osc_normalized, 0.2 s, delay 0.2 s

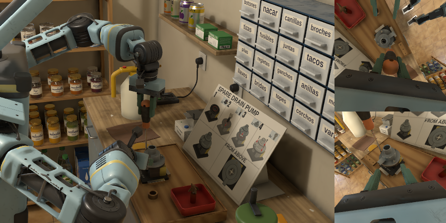R 419 -78 152, 54 65 -53, 77 -64 1, 56. L 470 32 268, -1 1 -100, -70 71 1, 32. Base. Camera 79 -1225 877, 32 85 -42, 94 -33 3

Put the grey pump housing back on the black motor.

[0.000, 0.000, 0.000, 0.000, 0.000, 0.000, -0.02, 0.001, 0.011, 0.000, -0.006, -0.001, -0.714, 1.00, 0.000, 0.000, 0.000]
